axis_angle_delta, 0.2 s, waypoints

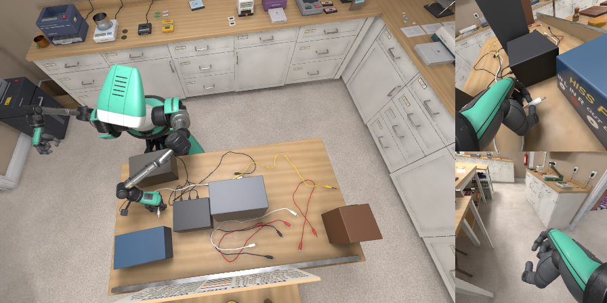R 251 -459 154, 29 39 -87, 82 -58 1, 14, tips 17 26 106, 17 68 108, 7 43 74, -10 40 66, -21 39 59. L 627 90 45, 33 1 -94, 5 -100 0, 0, tips 19 -36 106, 18 -57 108, 6 -45 62, -10 -43 56, -22 -42 51. Base. Camera 841 479 1110, -43 0 -90, 11 99 -5

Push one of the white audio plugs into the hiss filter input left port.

right position: 0.0 0.0 0.0; gripper: 1.4; thumb: 0.0 -0.1 0.0; index: 0.1 0.0 0.0; middle: 0.0 0.0 0.0; ring: 0.0 0.0 -0.1; little: 0.0 0.0 0.0
left position: 1.4 1.7 -1.6; rotation: 0.02 -0.01 1.00 1.9; gripper: 0.0; thumb: 0.2 -2.2 -1.5; index: 0.6 2.3 -1.8; middle: 0.0 0.0 0.0; ring: 0.0 0.0 0.0; little: 0.0 0.0 0.0
